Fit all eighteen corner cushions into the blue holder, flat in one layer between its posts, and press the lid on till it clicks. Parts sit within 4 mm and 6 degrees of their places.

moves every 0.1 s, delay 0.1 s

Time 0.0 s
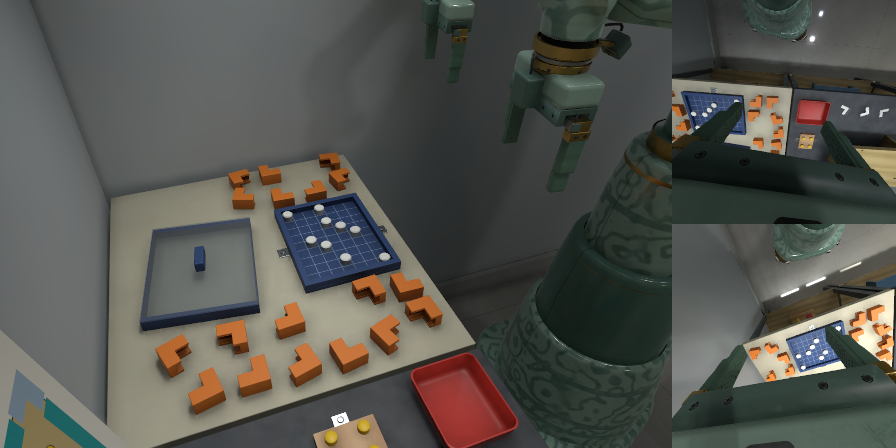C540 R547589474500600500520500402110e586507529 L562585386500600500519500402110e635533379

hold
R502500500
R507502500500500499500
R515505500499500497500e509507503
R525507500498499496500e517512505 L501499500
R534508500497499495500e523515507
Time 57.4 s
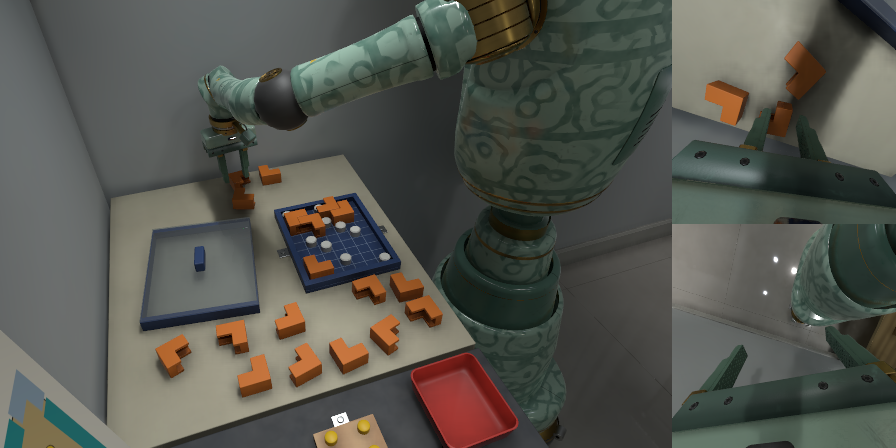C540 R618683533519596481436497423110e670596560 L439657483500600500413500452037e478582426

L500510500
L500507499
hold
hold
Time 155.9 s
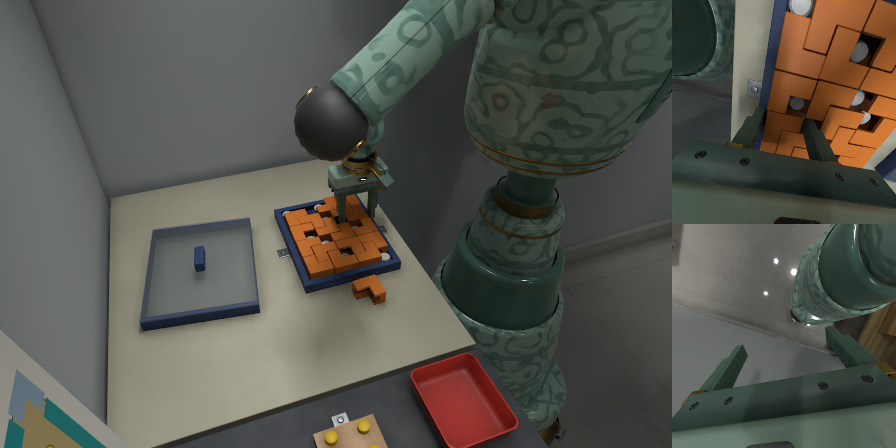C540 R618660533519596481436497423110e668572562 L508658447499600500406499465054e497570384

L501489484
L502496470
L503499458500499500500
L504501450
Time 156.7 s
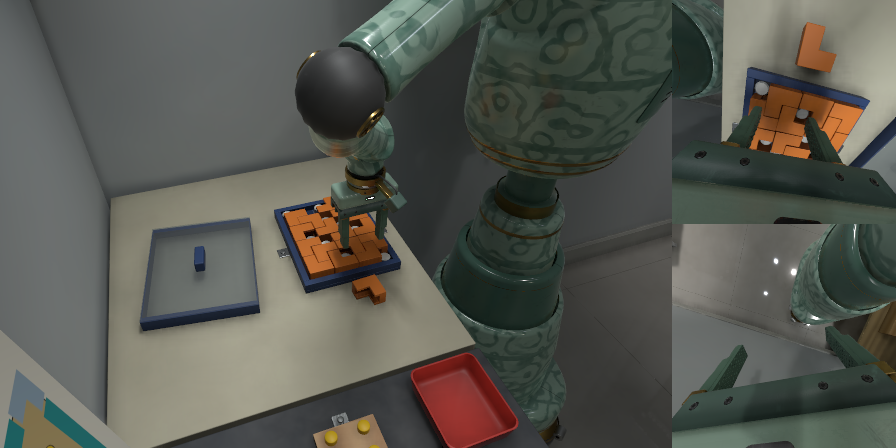C540 R618660533519596481436497423110e668572562 L510653422499600500407499463061e501552365

L502508461500499500500
L502507473
L501505486
L500502494
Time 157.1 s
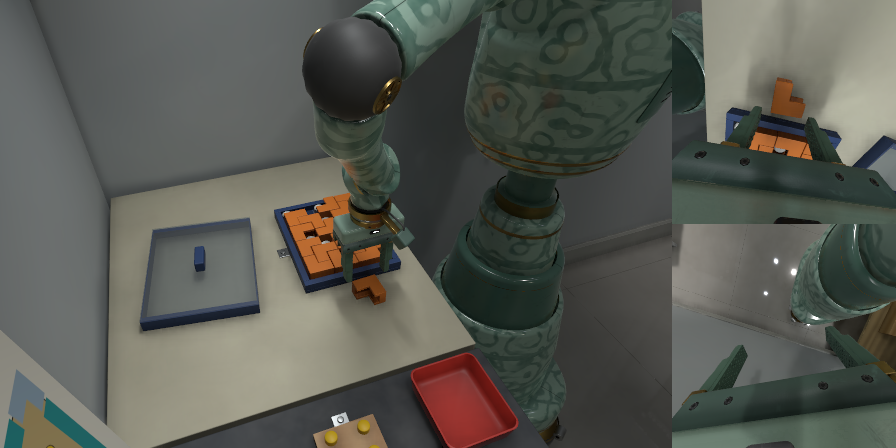C540 R618660533519596481436497423110e668572562 L512657403500600500408500462061e503544360

hold
hold
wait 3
L501503500500499500500
L501507499500498500500
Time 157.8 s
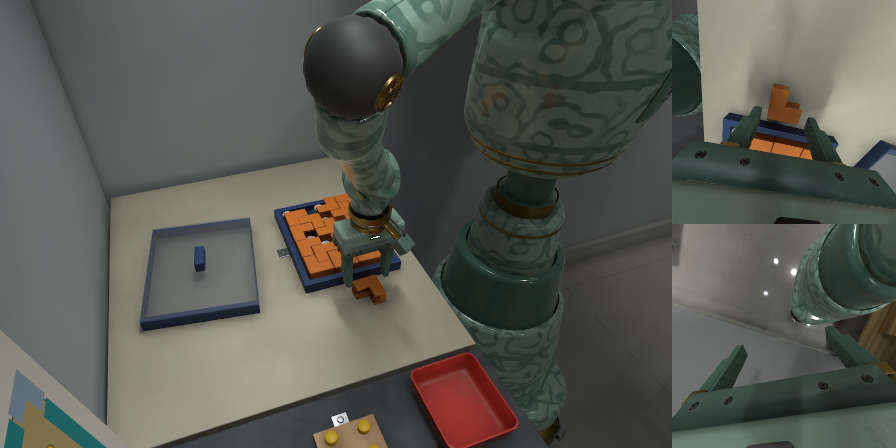C540 R618660533519596481436497423110e668572562 L512658401500600500408499462061e503544360

L500511499
L500511499
L501507500
hold
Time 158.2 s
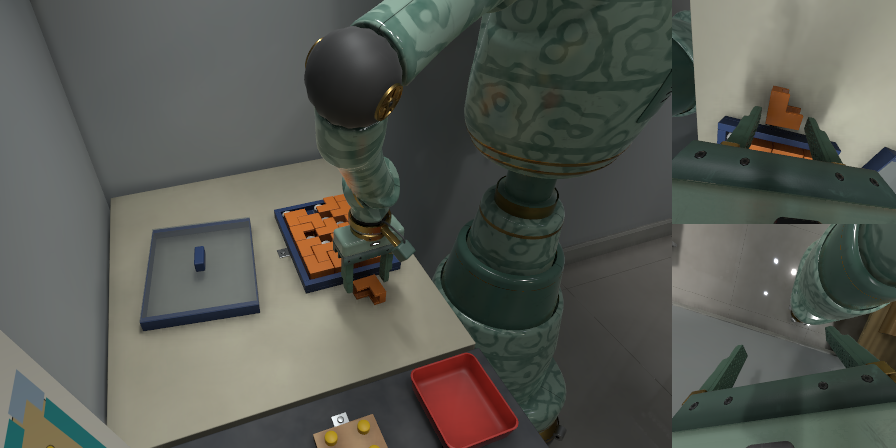C540 R618660533519596481436497423110e668572562 L512662401500600500408499460061e503547361

L500500500
L500500500500500500482
hold
hold
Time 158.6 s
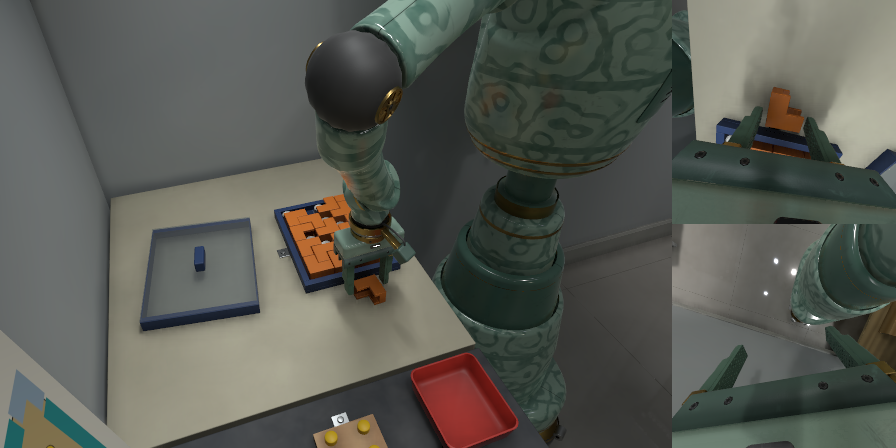C540 R618660533519596481436497423110e668572562 L512662401500600500408499460046e503548361

hold
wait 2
L500479500
L499462501
L496468507
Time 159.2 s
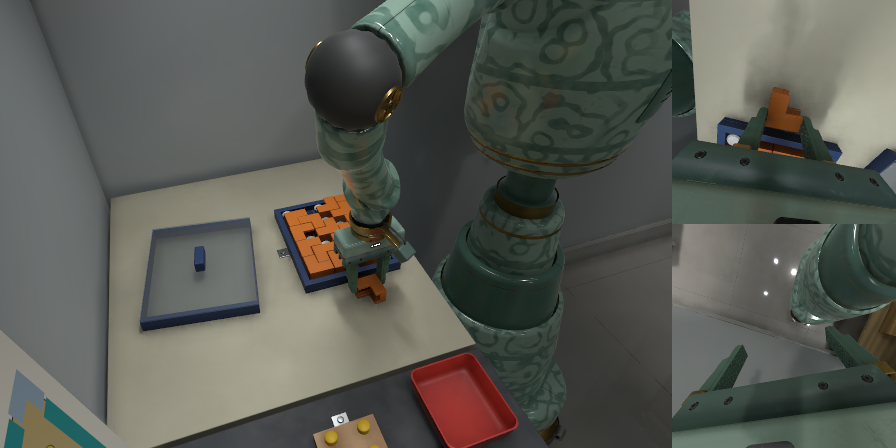C540 R618660533519596481436497423110e668572562 L512662401500600500408500460045e503545360

L491485515
L483494529500501500500
L476495540
L472496548500502500500
